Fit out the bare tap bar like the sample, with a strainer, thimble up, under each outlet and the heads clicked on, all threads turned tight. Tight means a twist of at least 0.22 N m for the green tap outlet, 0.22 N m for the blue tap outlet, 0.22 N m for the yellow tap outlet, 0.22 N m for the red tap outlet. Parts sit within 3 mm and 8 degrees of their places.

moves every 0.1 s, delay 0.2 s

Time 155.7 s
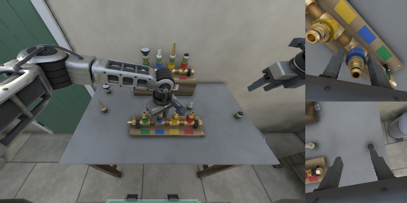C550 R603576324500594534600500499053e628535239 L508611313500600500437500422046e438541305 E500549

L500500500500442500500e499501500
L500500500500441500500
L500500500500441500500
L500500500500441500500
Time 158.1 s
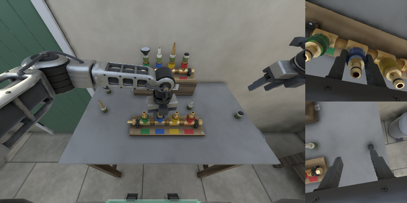C550 R603576324500594534600500499053e628535239 L508610313500600500600500490034e437543304 E500549

L500501500500559500500
L500501500500559500500
L500501500500559500500
L500500500499559500500
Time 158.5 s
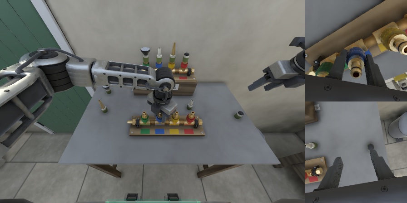C550 R603576324500594534600500499053e628535239 L508610313500600500546500411034e437542305 E500549

L500500500499559500500
L500501500500558500500
L500501500500558500500
L500501499499559500500
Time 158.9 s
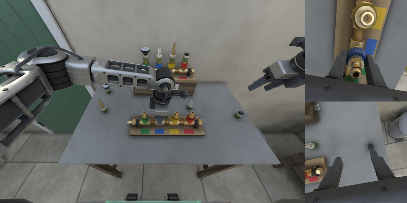C550 R603576324500594534600500499053e628535239 L508610313500600501461500408034e437541305 E500549

L500501499499559500500
L500501499500559500500
L500501499500559500500
L500500499499559501500
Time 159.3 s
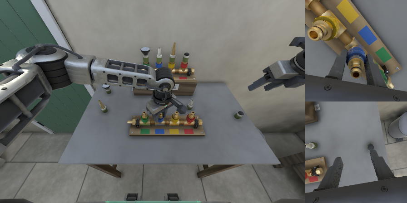C550 R603576324500594534600500499053e628535239 L508610313500600501408501461034e437539305 E500549

L500500499500559501500
L500501499500559500500
L500501499500559501500
L500501499500559501500
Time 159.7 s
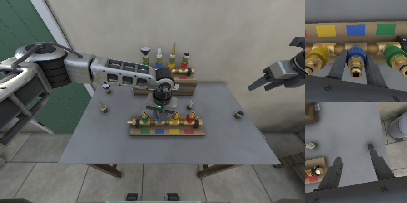C550 R603576324500594534600500499053e628535239 L508610313500600500417500556034e438539305 E500549

L500501499500555500500
L500500499500534500500
L500500500500512501500
hold
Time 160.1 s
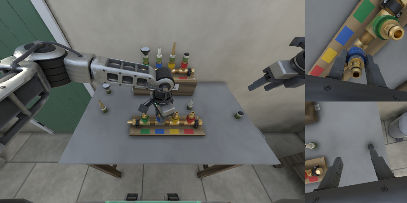C550 R603576324500594534600500499053e628535239 L508610313500600500466500594034e438538305 E500549

hold
L500500500500500500512
hold
L500500500
